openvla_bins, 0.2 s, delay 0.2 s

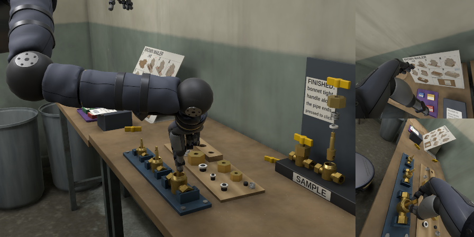R 3 105 883, 3 93 36, -18 -35 92, 0, tips 15 36 124, 16 58 125, 7 45 63, -10 43 56, -22 42 51. L -215 -420 1431, 2 95 30, -48 27 -83, 96, tips 15 12 123, 21 -106 124, 4 -106 125, -13 -107 122, -28 -104 102. Base. Camera 448, -3 -95 -30

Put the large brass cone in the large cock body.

128 128 128 128 128 128 17 128 125 128 128 131 128 128 128 128 128 128 128 128 128 128 128 128 128 128 128 128 255 128 128 128 128 128 128 128 128 128 128 128 128 128 128 128 128 128 128
